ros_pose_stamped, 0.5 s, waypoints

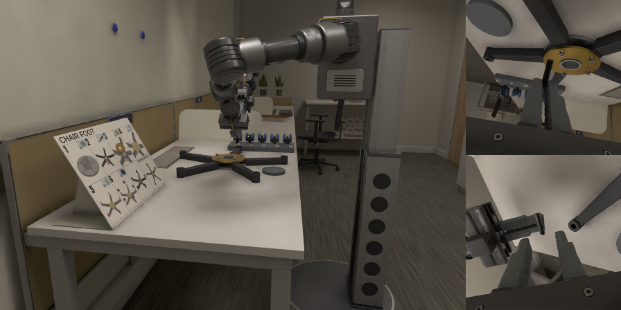R 444 -27 246, 0 69 -72, -4 -72 -69, 30. L 439 50 185, 0 -71 -71, 100 0 0, 6. Base. Camera 142 1365 429, 23 -94 -24, -97 -24 0
right_pose: {position: {x: 0.4438, y: -0.0270, z: 0.2461}, orientation: {x: -0.927, y: 0.019, z: 0.009, w: 0.373}}
right_gripper: {position: 0.0300}
left_pose: {position: {x: 0.4391, y: 0.0498, z: 0.1851}, orientation: {x: 0.653, y: 0.653, z: -0.272, w: 0.270}}
left_gripper: {position: 0.0056}
base: {forward: 0.0000, left: 0.0000, turn_left: 0.000}

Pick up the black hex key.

right_pose: {position: {x: 0.4416, y: 0.0081, z: 0.2129}, orientation: {x: -0.924, y: 0.004, z: -0.001, w: 0.382}}
left_pose: {position: {x: 0.4389, y: 0.0500, z: 0.1854}, orientation: {x: 0.653, y: 0.653, z: -0.272, w: 0.270}}
left_gripper: {position: 0.0000}
